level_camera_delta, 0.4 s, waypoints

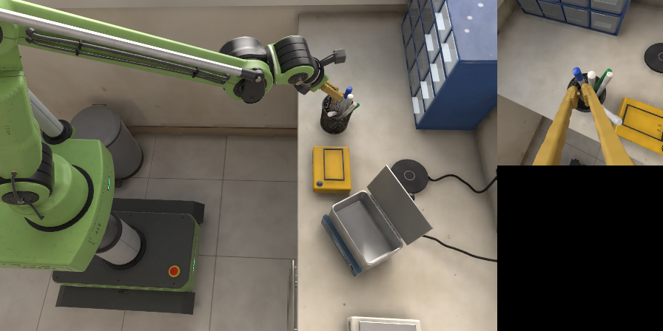R 170 850 599, 48 84 26, 49 0 -87, 5. Camera 1000, -6 90 42, 100 7 0

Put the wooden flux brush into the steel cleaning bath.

R501340500500500500495
